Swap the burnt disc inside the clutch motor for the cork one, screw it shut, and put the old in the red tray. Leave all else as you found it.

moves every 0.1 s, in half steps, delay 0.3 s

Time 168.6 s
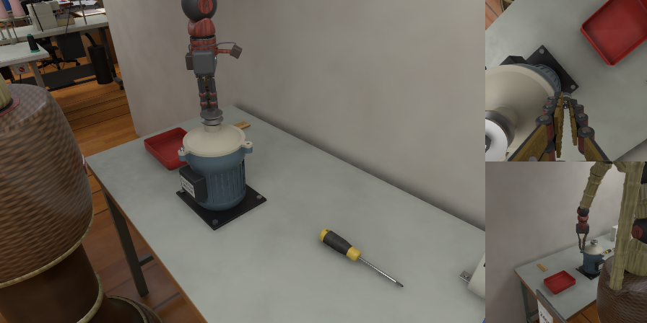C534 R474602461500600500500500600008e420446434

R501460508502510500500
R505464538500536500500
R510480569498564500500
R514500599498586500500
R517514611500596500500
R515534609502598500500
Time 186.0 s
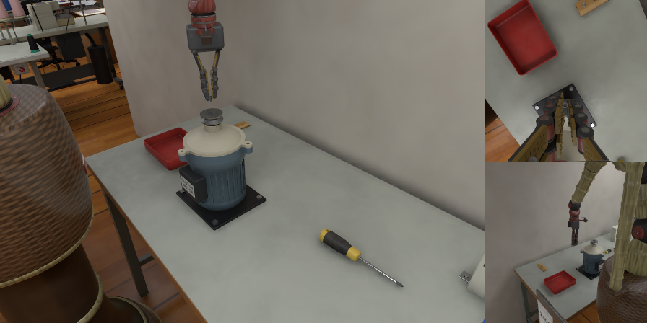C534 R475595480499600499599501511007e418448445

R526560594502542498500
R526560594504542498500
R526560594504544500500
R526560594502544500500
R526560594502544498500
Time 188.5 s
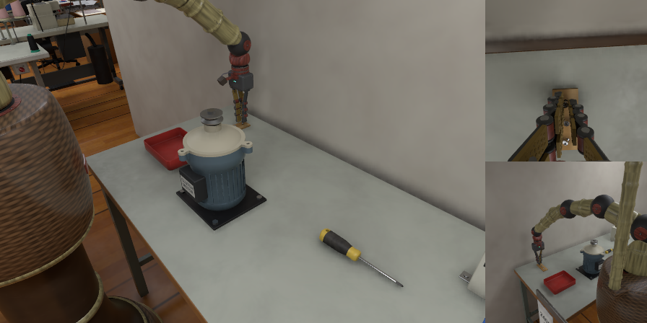C534 R494649547500600500561500421007e433520483

hold
hold
R498502496500500500512
hold
hold
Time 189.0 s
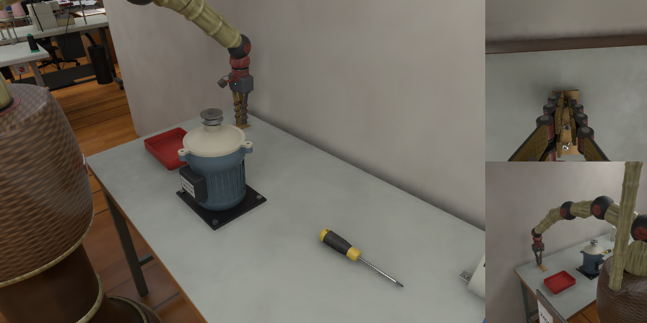C534 R494650547500600500561500421007e433521483

hold
hold
hold
hold
hold
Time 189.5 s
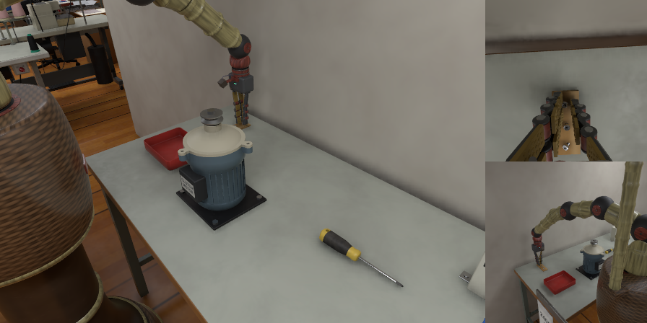C534 R494650547500600500561500421019e433522483

hold
hold
hold
hold
hold
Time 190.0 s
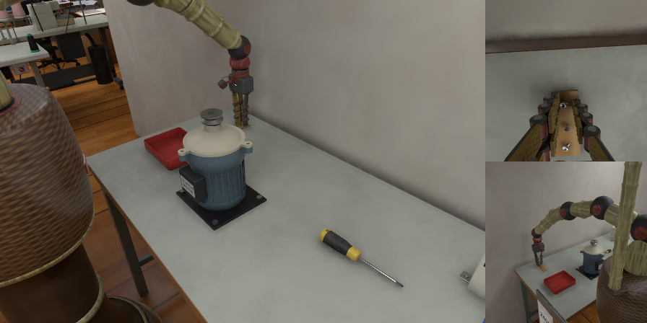C534 R494651547500600500561500421019e433521483

R498494496
hold
hold
hold
R498494496500500500510
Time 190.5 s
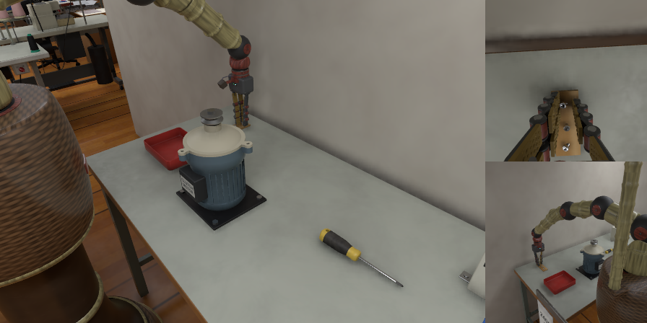C534 R493650547500600500561500421019e433521483

hold
hold
hold
hold
R500496498
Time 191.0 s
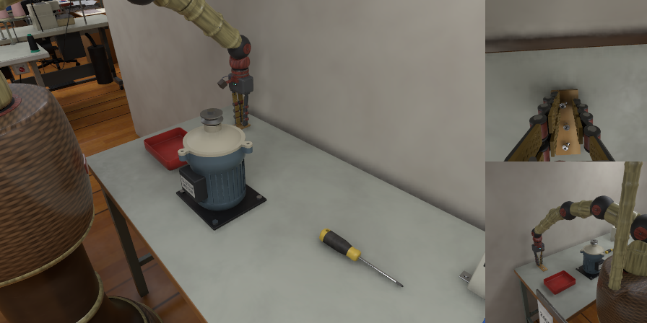C534 R493650547500600500561500421023e433521483

hold
hold
hold
hold
R498472496
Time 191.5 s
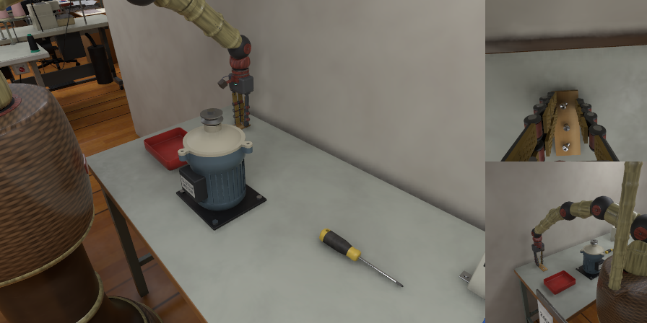C534 R494650547500600500561500421029e433521483

R498446494500500500540
R497412486502500500540
R493400466500500500540
R491400442500500500540
R488414419498500502540
R487424407498500502540
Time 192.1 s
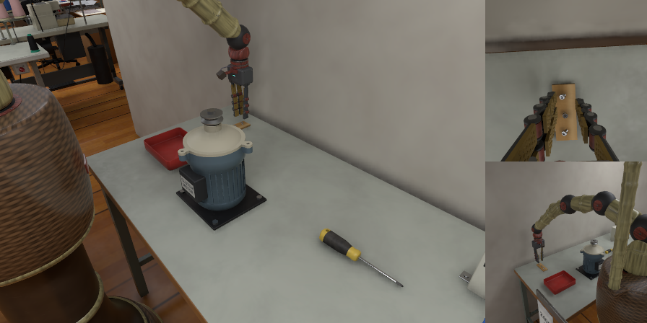C534 R493636544501600501561500421029e432505481

R486426405500500502540
R486426405500500502533
R484426405
R486426405
R486426405
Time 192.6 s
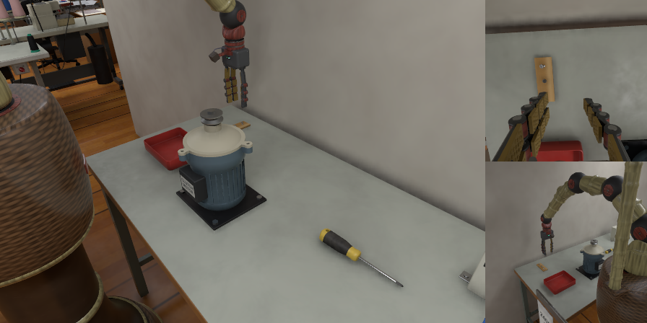C534 R490617523500600501561501421064e430478468

R486426405
R486426405
R486426405
R486428403
R486428403
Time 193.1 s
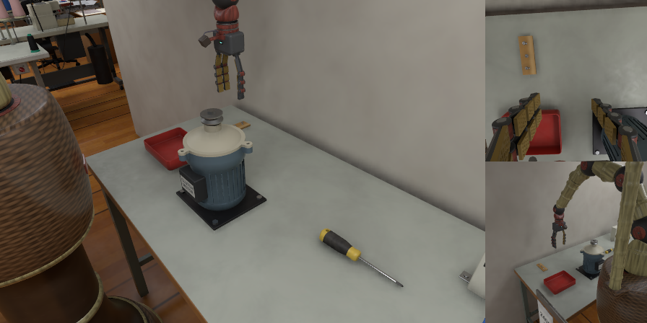C534 R486598499500600501561501421080e424457453

R486430403
R486438399
R485448393
R483462387
R483472385
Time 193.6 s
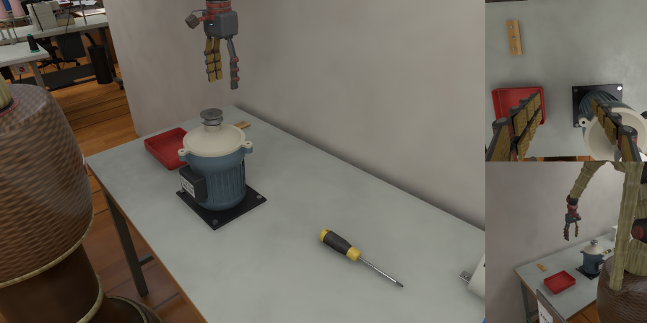C534 R483581475500600501561501421080e415441436

R483484383
R485494387
R486502405
R490506429
R495504462
